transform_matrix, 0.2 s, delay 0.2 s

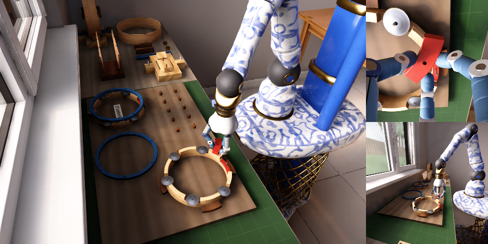R 355 145 98, 1 0 -100, -82 57 0, 25, tips 0 -22 147, 17 10 146, -17 10 146. Base. Camera 667 697 758, -23 -71 -67, -95 30 1
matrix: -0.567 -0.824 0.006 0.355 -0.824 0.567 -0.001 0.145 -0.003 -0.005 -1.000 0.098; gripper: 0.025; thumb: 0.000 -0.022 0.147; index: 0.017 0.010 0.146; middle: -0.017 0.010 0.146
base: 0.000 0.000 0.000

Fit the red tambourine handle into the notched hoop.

matrix: -0.175 -0.984 0.007 0.342 -0.984 0.175 0.008 0.174 -0.009 -0.006 -1.000 0.099; gripper: 0.011; thumb: 0.000 -0.018 0.145; index: 0.016 0.008 0.145; middle: -0.015 0.007 0.145
base: 0.000 0.000 0.001
